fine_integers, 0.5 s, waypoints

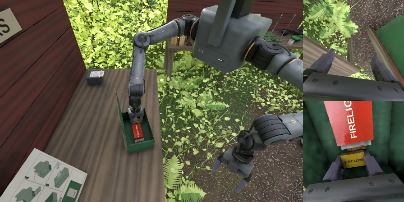R 545 -142 17, 0 0 -100, 91 -40 0, 54. L 489 441 192, 34 12 -93, -3 99 12, 94. Base. Camera 869 396 855, -45 -53 -72, -78 63 2
54519,-14167,1738,26307,17149,-63,5439,48861,44120,19210,-105,27858,1696,9400,0,0,0

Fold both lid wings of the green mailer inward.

54519,-14179,1766,26307,17144,-45,7439,48875,44115,19214,-106,27858,1692,9400,-3,-6,-2
